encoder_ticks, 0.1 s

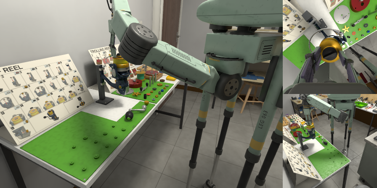R joints 9 112 63 89 65 115 163, 469 -393 288, 0 0 -100, -100 4 0, 54. Torso joints 600. Base. Camera 791 367 431, -46 -79 -41, -87 50 1
2147,3328,2762,3064,2790,3358,3904,54,600,0,0,2048

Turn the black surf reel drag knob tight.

2143,3335,2769,3065,2784,3351,3851,54,600,0,0,2048
